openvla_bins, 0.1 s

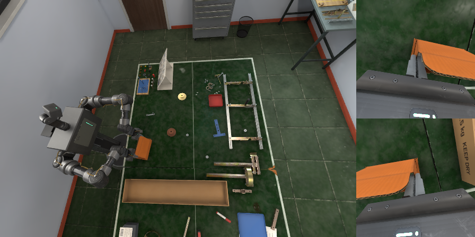R -398 365 1428, 37 39 85, -12 92 -37, 2. L -367 184 1497, 36 38 85, -19 92 -33, 2. Base. Camera 1584, -10 -37 -93

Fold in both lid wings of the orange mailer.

123 128 132 128 141 126 7 124 129 132 124 137 121 7 128 128 128
